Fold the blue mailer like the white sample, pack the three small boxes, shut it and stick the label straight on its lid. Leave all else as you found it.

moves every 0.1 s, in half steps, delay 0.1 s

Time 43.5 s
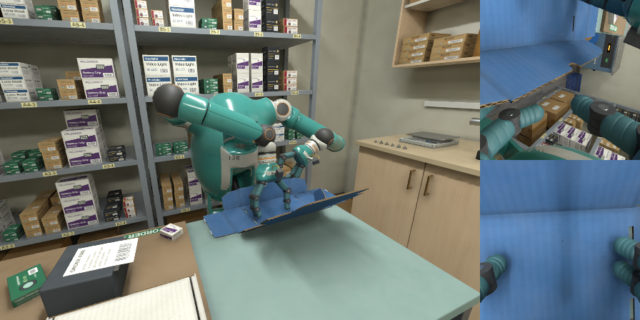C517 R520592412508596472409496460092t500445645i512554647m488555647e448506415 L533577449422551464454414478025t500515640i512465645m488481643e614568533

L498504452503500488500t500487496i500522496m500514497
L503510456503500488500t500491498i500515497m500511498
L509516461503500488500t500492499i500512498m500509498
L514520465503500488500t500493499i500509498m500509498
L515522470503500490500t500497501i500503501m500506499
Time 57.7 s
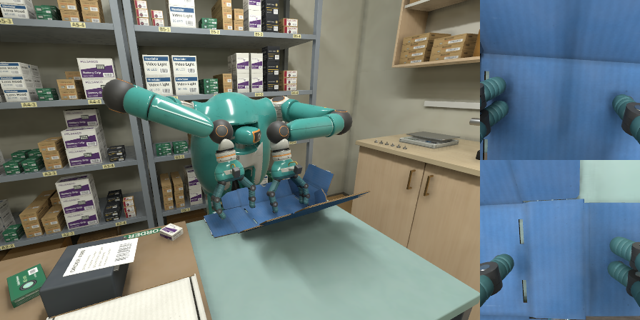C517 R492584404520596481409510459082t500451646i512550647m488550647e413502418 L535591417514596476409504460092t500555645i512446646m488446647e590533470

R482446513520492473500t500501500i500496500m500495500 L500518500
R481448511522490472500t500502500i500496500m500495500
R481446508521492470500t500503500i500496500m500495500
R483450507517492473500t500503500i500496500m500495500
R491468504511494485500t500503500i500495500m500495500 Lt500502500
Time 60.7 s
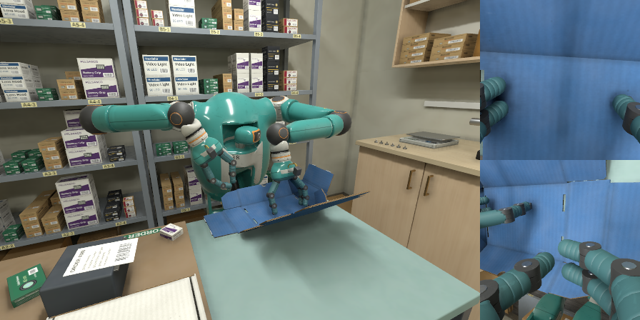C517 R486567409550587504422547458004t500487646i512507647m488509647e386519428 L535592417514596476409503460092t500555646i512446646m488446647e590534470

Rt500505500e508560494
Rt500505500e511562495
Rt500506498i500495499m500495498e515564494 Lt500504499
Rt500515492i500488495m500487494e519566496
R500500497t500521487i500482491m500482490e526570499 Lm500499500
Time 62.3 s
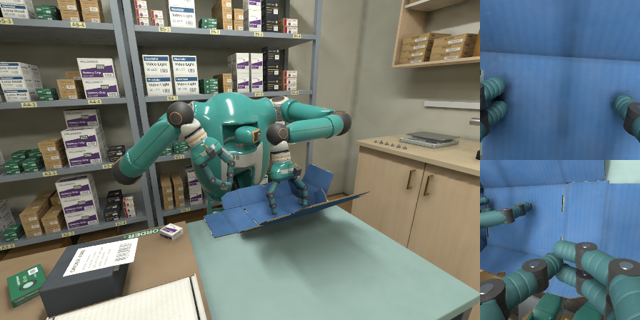C517 R486567409550587504422547457000t500494644i512503645m488503646e402561427 L535592417514596476409503460092t500555645i512446646m488446647e590534470

R472530444515504477500e455514530 L500518500t500503501
R470536431517506473500 L500520500
R480536428519506472500m500499500
R496534426519506472500t500501500 L503520500
R512528425517506473500
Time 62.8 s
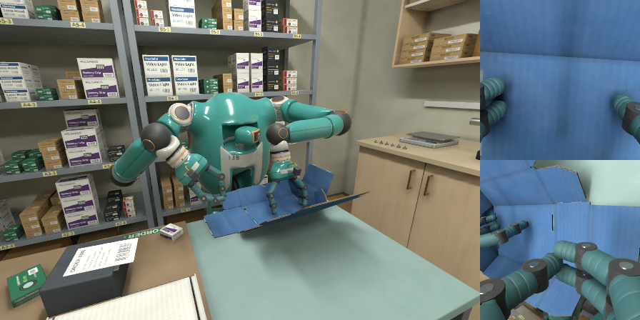C517 R481572398563577512430563466000t500494644i512503645m488503646e396566433 L535592417514596475409503460092t500555646i512446646m488445647e591534470

R524524426519506474500
R530524429519506474500i500499500 Lt500504499
R537528434517506476500
R545530443515506477500
R557532466510504486500t500501500
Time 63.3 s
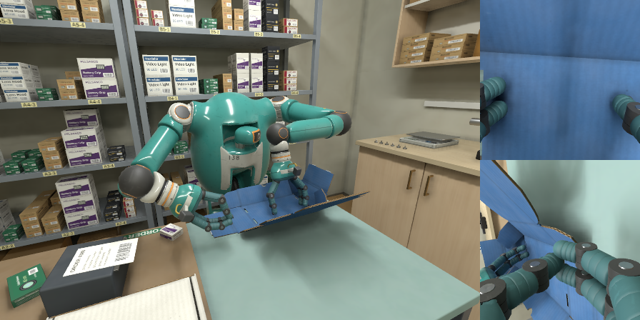C517 R488580377582553521450585484000t500494644i512503646m488503646e409570429 L535592417514596476409503460092t500555646i512446646m488446647e590534470

R566534492
R567532511 Lm500501500
R563530519e533524511 Lm500501500
R538520512 Lm500501500
Lm500500501
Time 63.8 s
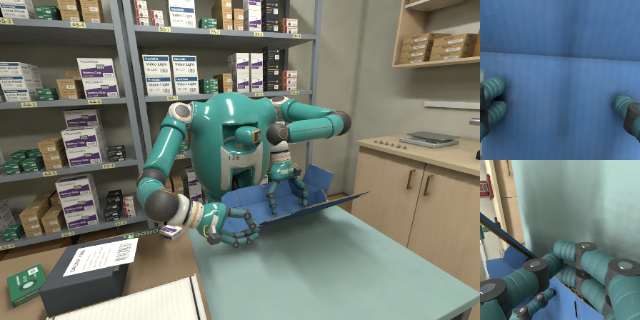C517 R505588376586547521455588488000t500494644i512503646m488503646e422573428 L535592417514596476409503460092t500555645i512446646m488446646e590534470

R499502498
hold
hold
R494502499m500499500
R488502504 Lt500503501
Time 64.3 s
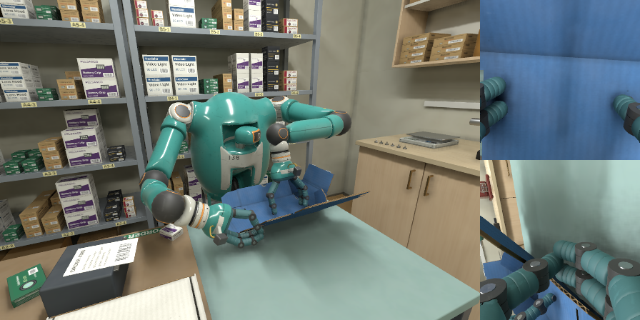C517 R506589376586547521455588488000t500494644i512503646m488503646e422574429 L535592417514596476409503460092t500555645i512446646m488446646e590534470

R475502513
R464498526
R466488539500506500500i500497500m500497500
R478474548500510500500m500497499
R498464553502512499500t500505498i500494498m500494498
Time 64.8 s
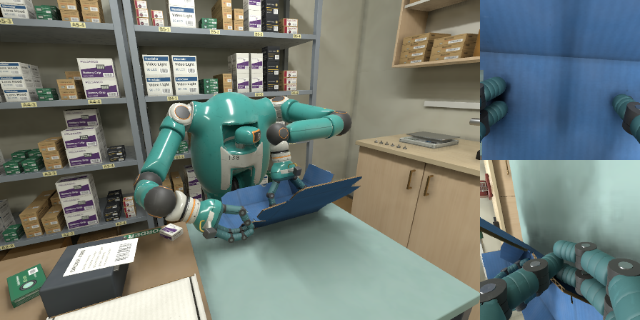C517 R499588382586547519454588489000t500494644i512502646m488503646e414578434 L535592417513596476408502460092t500555646i512446646m488446647e591534470

R519462550502514499500t500513494i500490495m500490494
R539472544502514499500t500525484i500480488m500478487e500520520 Lm500501500
R550484535502512499500i500480488
R554498523500510500500t500513493i500490494m500489494 Lt500504499
R548508512500510500500t500513493i500490494m500490494
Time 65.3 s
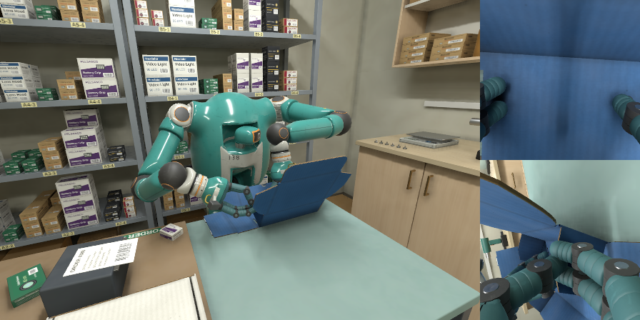C517 R505580395588547508454588495000t500498643i512499645m488499645e409583440 L535592417513596475408502460092t500555646i512446646m488446646e591534470

R541512505t500512493
R534514500t500508495i500493496m500493496 Lt500503500
R526516496t500504497i500497498m500497498
R518514494t500499500i500501500m500501500
R490500497t500497501i500503501m500502501
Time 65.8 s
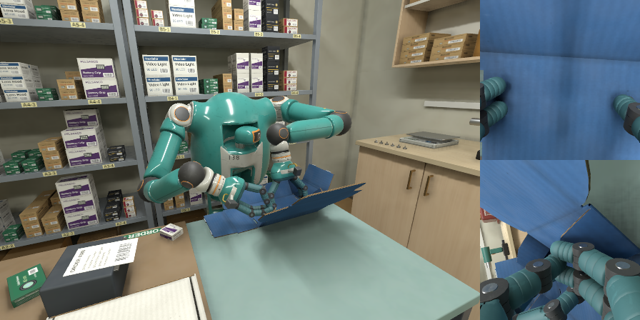C517 R516582397588547504453588497000t500497643i512501645m488501645e414585440 L535592417513596476408503460092t500556645i512446646m488446646e591534470

R459484498
R436484487500492500500t500498500m500501500 Lm500500501
R425494478500484500500e469484498
R424510493500482500500
R428524520500482500500
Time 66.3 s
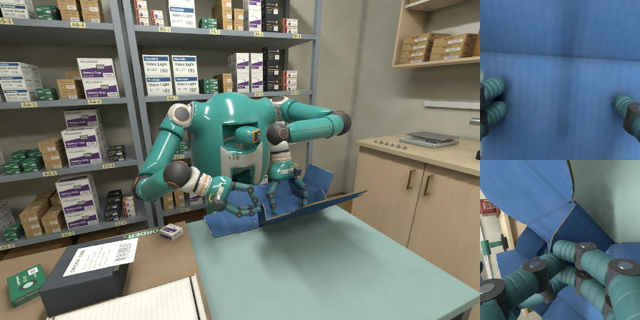C517 R504580394588547509454588494000t500495643i512503646m488502646e408583440 L535592417513596475408503460092t500555645i512446646m488446646e591534470

R428528534501482502500 Lt500503500m500501501
R428524537501480502500 Lm500501502
R430516543500480500500
R433510548500482500500
R436506551500482500500
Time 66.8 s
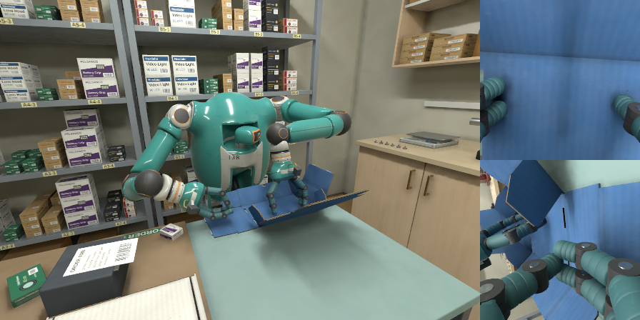C517 R484585404585547524455588487000t500494643i512503646m488502646e396583448 L535592417514596476409503460092t500555645i512446646m488446647e590534470

R441504548500482500500e465500530
R464502528501488502500e483500517
R489502508
Lm500501500
hold
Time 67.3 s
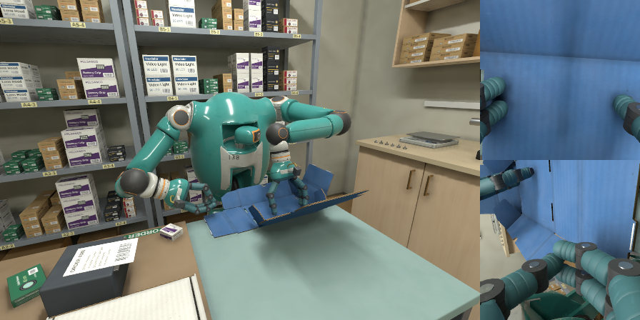C517 R472586414582547534457588481000t500494643i512503646m488502646e388582454 L535592417514596476409503460092t500555645i512446646m488446647e590534470

R501502504
R493508532
R490514561
R499516574 Lt500502501
R515514573i500500501
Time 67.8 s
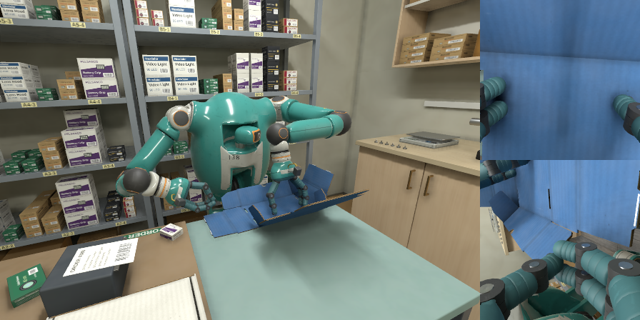C517 R471587421581547534457588481000t500494643i512503646m488502646e385584460 L535592417514596476409503460092t500555645i512446646m488446647e590534470

R544508557i500500501
R561504533i500499500
R544500486i500500499
R518496446
R511484436 Lt500502500
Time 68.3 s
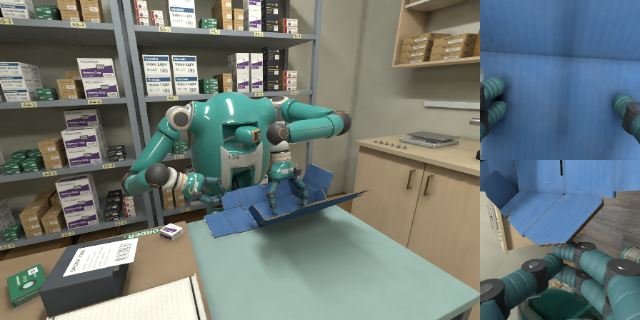C517 R480589432581547534457588481000t500494643i512502646m488502646e387588464 L535592417513596475408502460092t500555646i512446646m488446647e591534470

R520470449t500504499i500495499m500495499e530490449
R536466462500500500500t500514493i500488494m500489494
R550468474t500523485i500480488m500481489 Lt500503499
R559476490t500522486i500479488m500480489
R561488503t500517490i500483491m500484492
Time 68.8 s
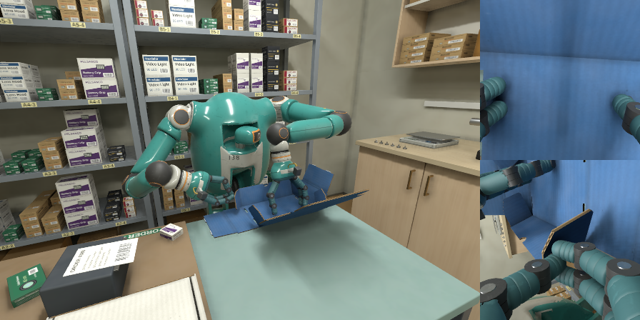C517 R486583420581547534457588482000t500497643i512502646m488501645e395585450 L535592417513596475408502460092t500555646i512446646m488446646e591534470

R551496513t500513494i500487494m500487494
R540502518t500510495i500492496m500492496
R532508521t500505498i500496498m500497498
R527510520t500498500i500501500m500502500
R521512522t500496501i500502501m500503501
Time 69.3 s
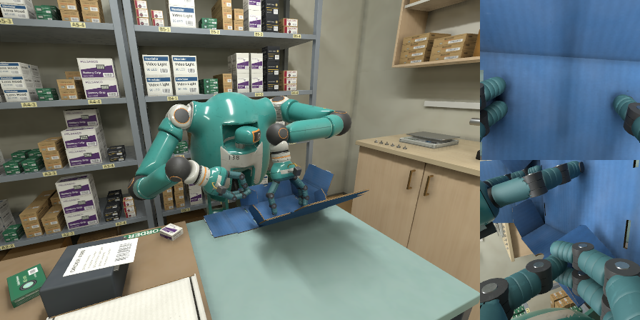C517 R501581424581547534457588481000t500497643i512501645m488500645e402586447 L535592417514596476409503460092t500555645i512446646m488446646e590534470

R512512516i500502500
R490500490m500502501 Lt500502501
R468488466i500501500
R448490458e479486498
R438498465t500497501m500502501
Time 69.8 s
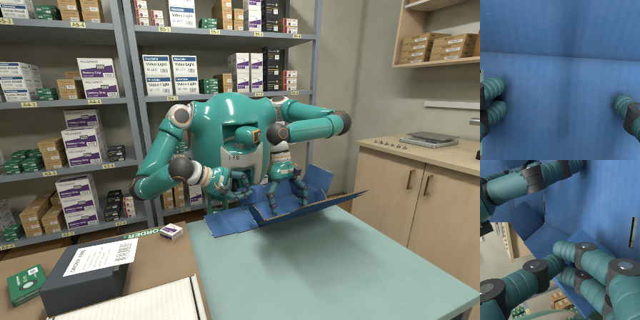C517 R500581424581547534457588481000t500495643i512503646m488502646e402586447 L535592417514596476409503460092t500555645i512446646m488446646e590534470

R450506472t500492501i500507501m500508501
R471510477496498498500t500481502i500518502m500520502
R482512478477488489500t500476502i500525501m500523501 Lm500502501
R482512478458478479500m500520500
R482512478447474474500 Lt500502500
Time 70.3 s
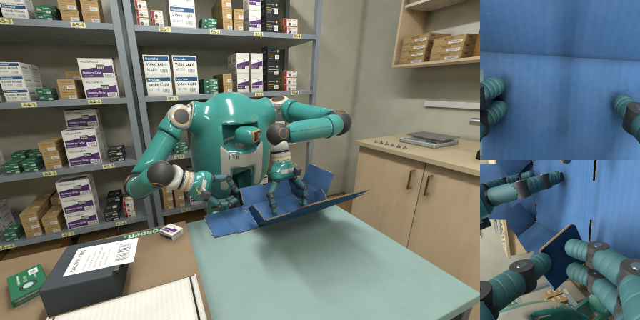C517 R489582417582546534461588474020t500479645i512517647m488517648e397584449 L535592417513596475408502460092t500555646i512446646m488446646e591534470

R482512478443472472500t500497500
R484508474442472470500m500502500
R486506473443472472500
R487504472441472473500t500501500
R492502471441472473500i500499500e520506490
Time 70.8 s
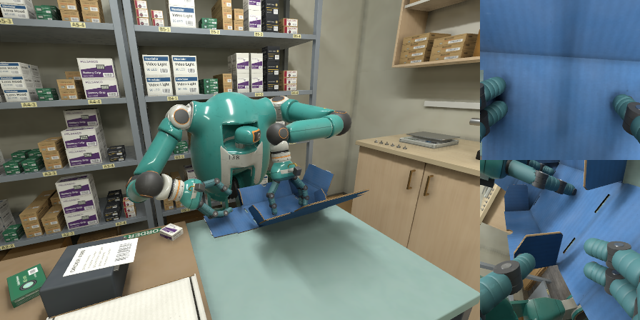C517 R484584411585541533496567426042t500470645i512529647m488529647e398586450 L535592417513596476408503460092t500555646i512446646m488446647e590534470

R493498470443472472500m500499499e525504487
R493498470443472472500t500501500
R494496467441472473500
R495500472447474474500 Lt500502500
R497498482467482484500
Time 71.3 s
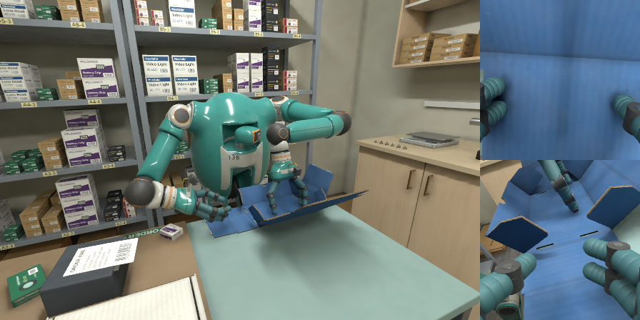C517 R482584403586537535531516406040t500471645i512528647m488528646e404586447 L535592417514596476408503460092t500555646i512446646m488446647e590534470

R500500493489494495500 Lm500502501
hold
hold
Rt500496500i500504499m500504500
Rt500487500i500512499m500513500
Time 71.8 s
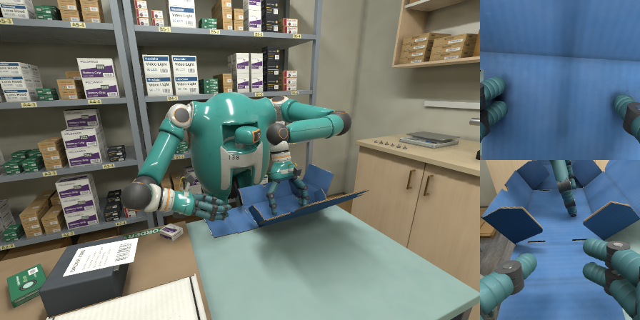C517 R481583401586535536539500408040t500471645i512528647m488528646e405586445 L535592417514596476409503460092t500555646i512446646m488446647e590534470

Rt500480500i500520499m500521500
Rt500475500i500526500m500526500
Rt500473500i500528500m500528500
Rt500471500i500528500m500528500
Rt500472495i500528495m500528495
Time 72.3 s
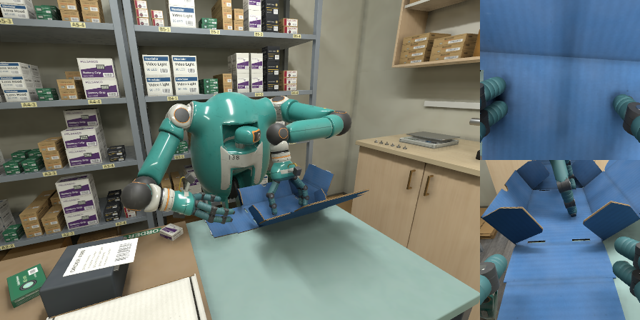C517 R481583401586535536539500408102t500440646i512559647m488559647e405586445 L535592417514596476409503460092t500555646i512446646m488446647e590534470

Rt500477491i500527488m500527488
Rt500475482i500528484m500527484
Rt500479483i500523485m500522485
hold
Lt500502499
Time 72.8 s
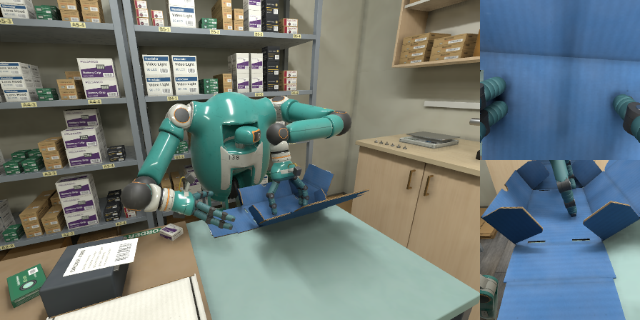C517 R481583401586535536539500408126t500402629i512599631m488598631e405586445 L535592417514596476409503460092t500555646i512446646m488446647e590534470

R503504498
R522518489498490501500
R546538479498476504500
R563542482498472504500 Lt500502501
R571536493498476504500
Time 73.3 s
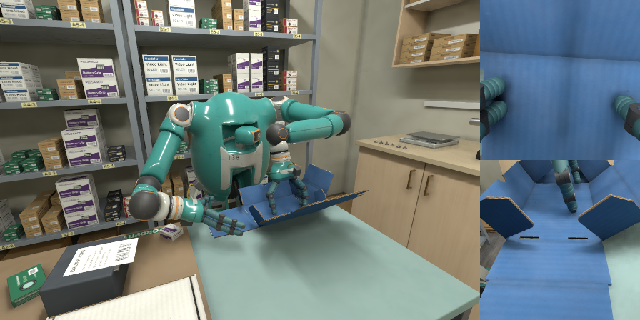C517 R488588399581537546549500413126t500398626i512602628m488599631e411584440 L535592417514596476409503460092t500555644i512446646m488446647e590534470

R573522509498484504500
R572508525
R544504545500506500500e509534530
R510502562500512497500
R497500551502516496500 Lm500503500
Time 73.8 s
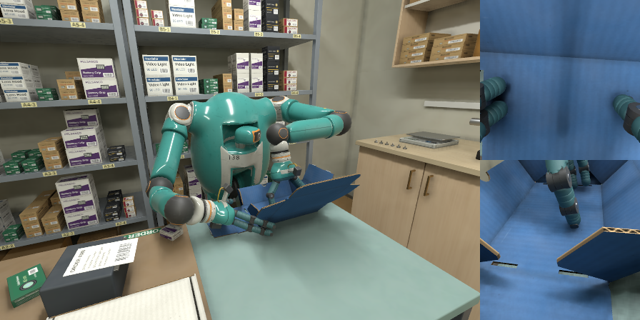C517 R503592406577539551555499417126t500398626i512603628m488599631e423584437 L535592417514596476409503460092t500555645i512446646m488446647e590534470

R506500525504518495500
R515502511504520495500i500499501 Lt500501500
R519502509504520495500 Lt500501501m500503501
R512502506502512496500
R506500501502504499500
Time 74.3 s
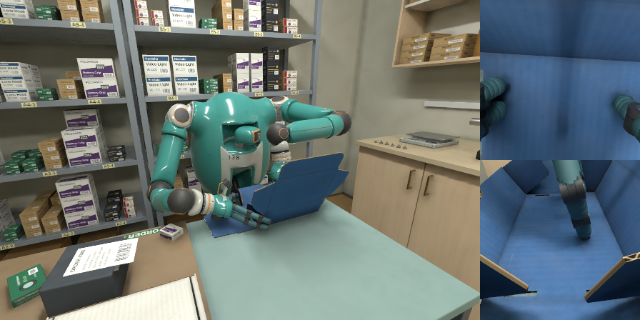C517 R506592412587534537539499408126t500398626i512604627m488599631e417593450 L535592417513596475408502460092t500555645i512446646m488445646e591534470

R503502500i500497502
R502502499t500502503i500498502m500497502
Rt500505505i500499501m500494503
Rm500494503 Lt500502500
Rt500506505m500495503
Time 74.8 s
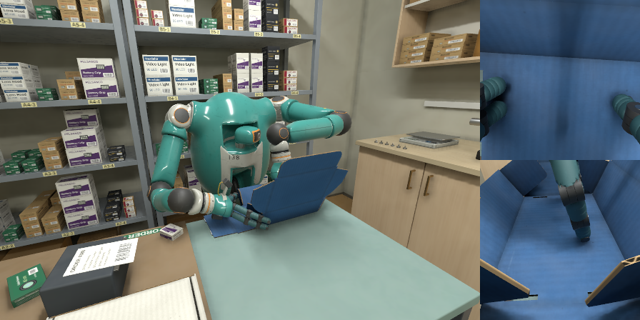C517 R506592412587534536538500408126t500401629i512604627m488595633e417594451 L535592417513596475408502460092t500555646i512446646m488445646e591534470

R502502499i500495504
R499500498t500503502i500494505
R495498496t500503502i500491507m500497502
R494496495t500503502 Lt500502500m500504502
R494496495i500494504
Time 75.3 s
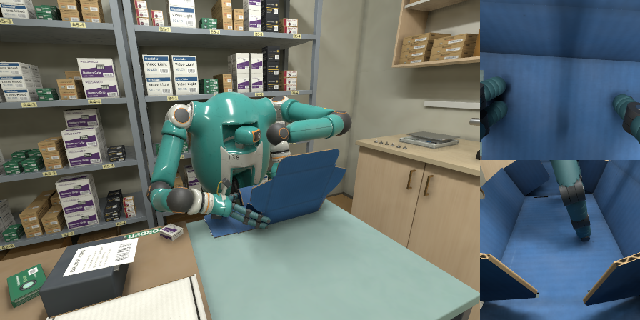C517 R505591412587534536539500408126t500406632i512599631m488591636e417594451 L535592417513596475408502460092t500555646i512446646m488446646e591534470

R495498496t500503502m500498501
Rt500503502m500498501
Rt500504502i500497501m500497501
R500500497t500504502i500497502m500497501 Lm500503501
Rt500504503i500496503m500497502
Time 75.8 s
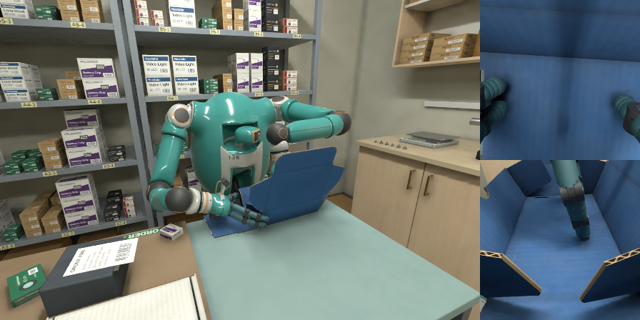C517 R504591412587534537539500408126t500409635i512595633m488587637e416593450 L535592417514596476409503460092t500556646i512446646m488446647e590534470

R499500498i500496503m500498502 Lt500501499
R498498497t500503502i500495503m500497502 Lm500503500
R497498495t500505503i500494503m500496502
R495496496t500506503i500494503m500495502 Lt500501500
Rt500506503i500494503m500495502 Lt500501501
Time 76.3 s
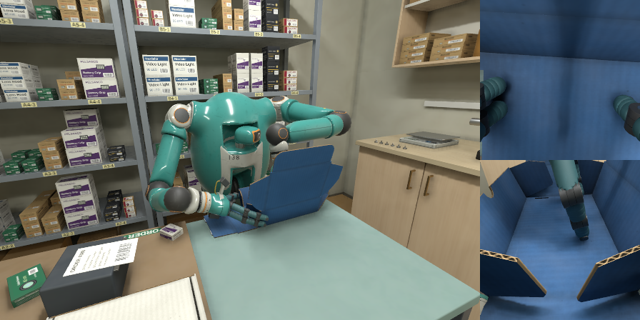C517 R504590411587534537539500408126t500413637i512592635m488584640e416593450 L535592417514596476409503460092t500555645i512446646m488446646e590534470

R498498497t500506504i500494503m500493504
Rt500506503m500492504
Rt500506503i500495503m500490505
Rt500507503i500494503m500488505
R500500500t500506503m500487505
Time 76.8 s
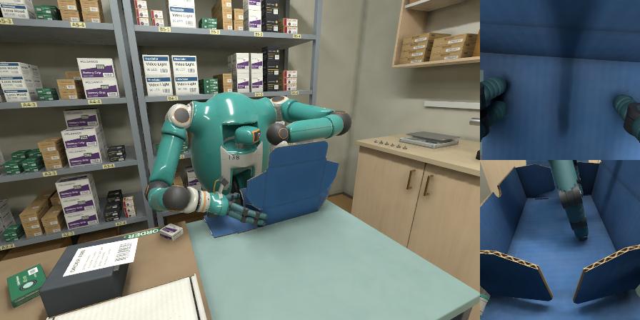C517 R503589411587534536539500408126t500420641i512585639m488579642e415593450 L535592417514596476409503460092t500555645i512446646m488446646e590534470

R497500500t500511505i500492504m500483507
R497498500t500510505i500488506m500482507 Lt500501501
R497498500t500511505i500488506m500481507
Rt500516506i500483507m500474508
Rm500476507 Lt500501501m500504502
